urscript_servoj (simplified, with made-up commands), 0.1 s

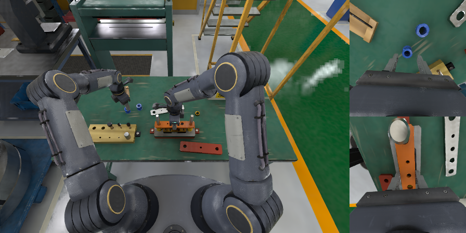R joints -29 54 -5 96 -22 41 134, 450 2 89, 0 0 -100, 100 0 0, 40. L joints 16 57 10 68 -34 56 -36, 591 300 64, 0 0 -100, -71 -71 0, 52. Torso joints 584. Base. Head 0 56. Camera 46 1 765, 56 0 -83, 0 -100 0
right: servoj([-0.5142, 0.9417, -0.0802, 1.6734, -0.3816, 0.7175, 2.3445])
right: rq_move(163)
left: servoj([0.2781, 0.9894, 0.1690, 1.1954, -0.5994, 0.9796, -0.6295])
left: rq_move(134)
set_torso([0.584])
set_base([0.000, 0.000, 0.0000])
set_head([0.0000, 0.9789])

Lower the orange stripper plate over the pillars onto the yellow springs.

right: servoj([-0.5124, 0.9553, -0.0838, 1.6713, -0.3821, 0.7067, 2.3442])
right: rq_move(186)
set_base([0.000, 0.000, -0.0002])
